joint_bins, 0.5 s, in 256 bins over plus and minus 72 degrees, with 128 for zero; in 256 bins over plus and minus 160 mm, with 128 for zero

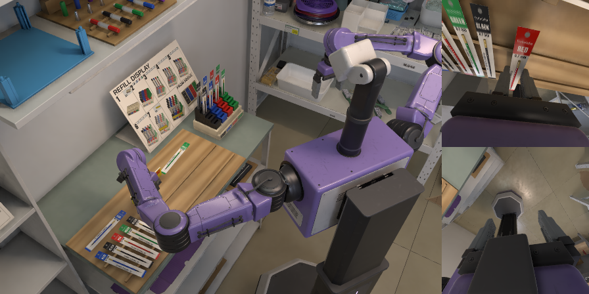R joints 150 50 59 119 -15 -110 93, 383 -182 297, 0 0 -100, 0 -100 0, 94. L joints 92 96 80 98 58 123 -7, 338 519 67, -30 -19 -93, 56 -83 -1, 24. Torso joints 760. Base. Camera -520 662 1265, 62 -28 -73, -43 -90 -1

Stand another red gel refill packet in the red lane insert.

128 128 128 128 128 128 128 255 140 115 132 156 123 110 177 41 128 128 128 128
